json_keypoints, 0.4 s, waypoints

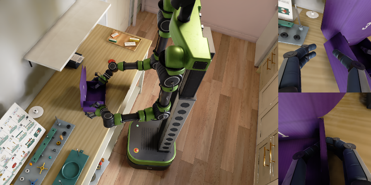R 573 -127 889, 75 6 -66, 6 -100 -3, 5, tips 0 -12 145, 12 11 146, -12 11 146. L 541 160 977, 77 -31 -56, -28 -95 14, 43, tips 0 30 146, 12 -30 146, -12 -30 147. Base. Camera 286 1043 2434, -5 -59 -80, -99 -4 9
{"right": {"points": [482.6, -134.5, 967.6, 571.9, -114.3, 889.0, 573.4, -139.6, 888.4], "thumb": [0.0, -11.7, 145.2], "index": [11.5, 10.6, 146.2], "middle": [-11.5, 11.0, 145.8]}, "left": {"points": [448.2, 196.7, 1044.4, 531.9, 130.1, 981.6, 549.3, 190.0, 972.8], "thumb": [0.0, 30.1, 145.6], "index": [11.5, -29.7, 146.4], "middle": [-11.5, -30.2, 146.6]}, "base": [0.0, 0.0, 0.000]}

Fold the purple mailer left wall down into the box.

{"right": {"points": [480.2, -134.4, 958.3, 572.4, -116.1, 883.0, 573.7, -136.1, 882.4], "thumb": [0.0, 3.0, 139.0], "index": [11.5, -0.3, 142.4], "middle": [-11.5, 1.5, 142.3]}, "left": {"points": [452.9, 140.3, 1028.8, 542.6, 72.4, 976.0, 548.8, 130.9, 950.3], "thumb": [0.0, 31.9, 145.5], "index": [11.5, -29.8, 146.3], "middle": [-11.5, -30.5, 145.9]}, "base": [-0.1, 0.0, 0.000]}
